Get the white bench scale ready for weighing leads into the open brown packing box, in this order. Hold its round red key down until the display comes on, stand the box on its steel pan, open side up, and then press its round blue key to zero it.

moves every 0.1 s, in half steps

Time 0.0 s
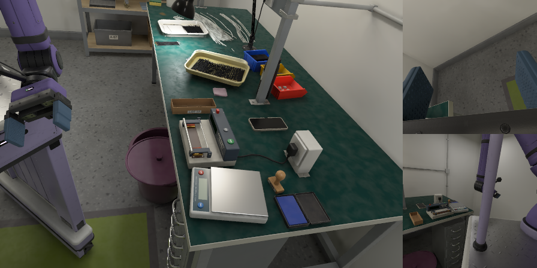C541 R431599345529529409411542484094e395482391

R497498500
R500500500
R509504505501496501500
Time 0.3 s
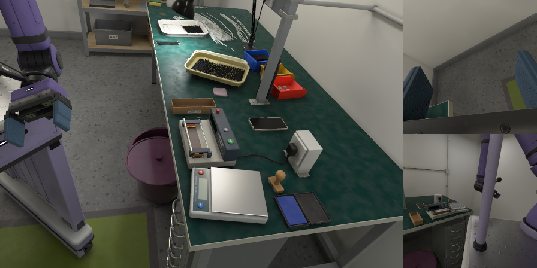C541 R431599345529529409410542484094e395482391

R521514509504492507500
R537524513507488513500
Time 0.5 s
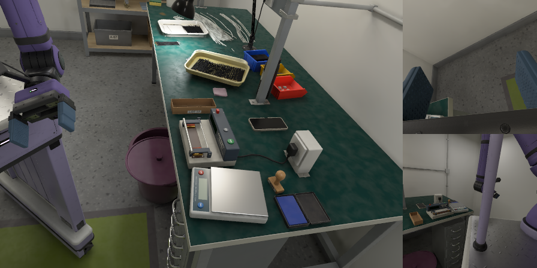C541 R434600346531531410410540482094e396483391

R553532520509482517500e528514485
R566540526510476521500e538518478
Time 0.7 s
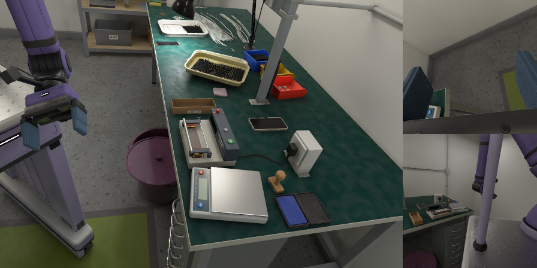C541 R440604348535536413409534478094e399484389

R579548530511470524500e542522476
R590554536513466527500e547526473
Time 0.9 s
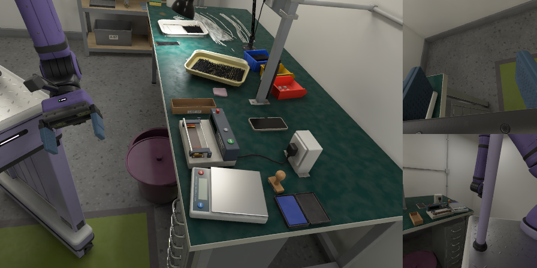C541 R449610352540543419409527469094e404487387

R596558541514460529500e550528465
R603560545514454529500e554532457
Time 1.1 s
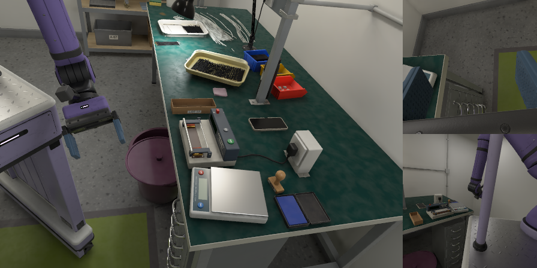C541 R459617356546552428411518457094e409490383

R607560547514450529500e554534452
R609556545512448528500e555536445
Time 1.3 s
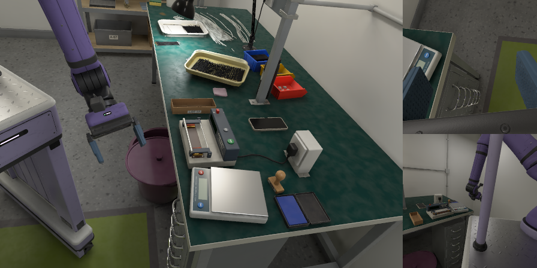C541 R471624361551561439419511443094e415494378

R610550544511444524500e553538438
R607544541509442520500e550540432
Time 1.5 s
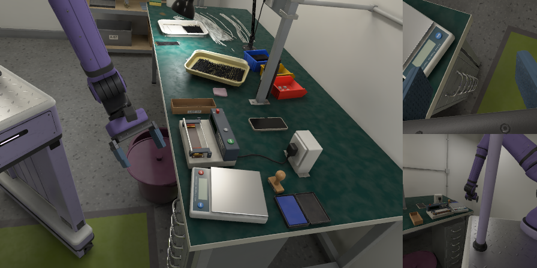C541 R483630366556568452431506428094e421498372

R601536535508442518500e547540427
R596526527506444514500e542540424
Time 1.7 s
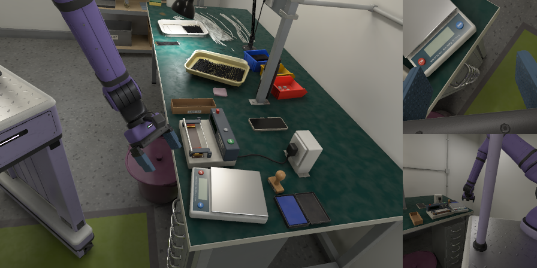C541 R494635370559573466447503415094e426503365

R592518519503444508500e536540421
R582510512502448504500e530538424
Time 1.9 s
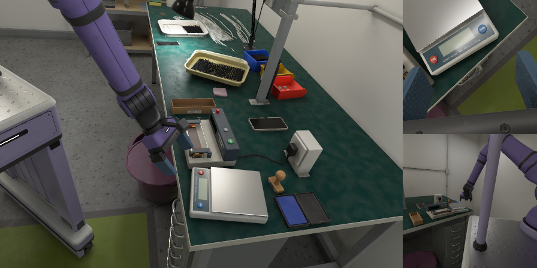C541 R505638373561576480466502406094e430507357

R575504502500454500500e523536426
R565500495499460499500e519534430
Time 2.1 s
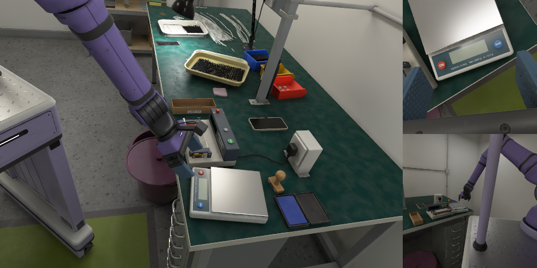C541 R513639373563577491483502401094e433511350

R556496490499464499500e514530436
R546494489498468496500e511526445
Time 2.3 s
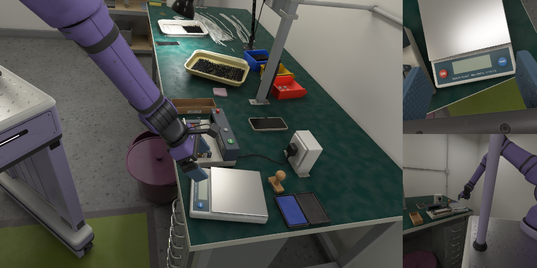C541 R520639372564577499497501400094e435514343

R535494489498476496500e507522455
R522494491497484497500e505516466
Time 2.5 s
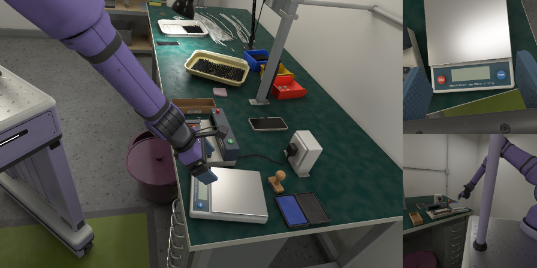C541 R524639371565576505506501400094e435517339

R514494494499490499500e502510477
R504496498e501506487
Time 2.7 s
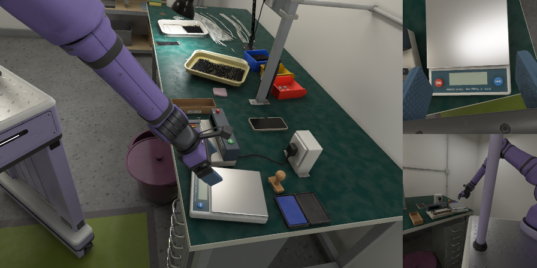C541 R526638371565576507510500401094e436518336

R501496499501498499500e500502494
Re500502497
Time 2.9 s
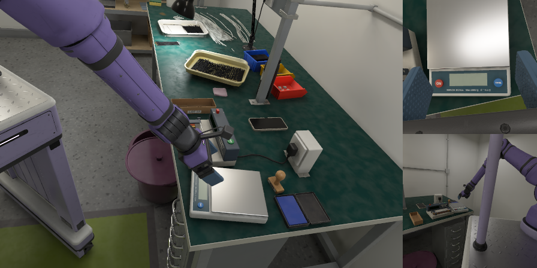C541 R526638371565576508511500401094e436518336

R497498500
R497498500500500500460
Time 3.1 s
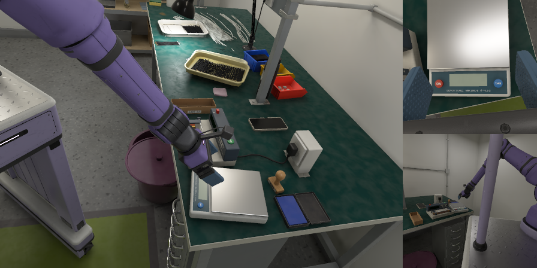C541 R526638370565576508511500401094e436518335

R497502506500500500460
R498508514499500499460
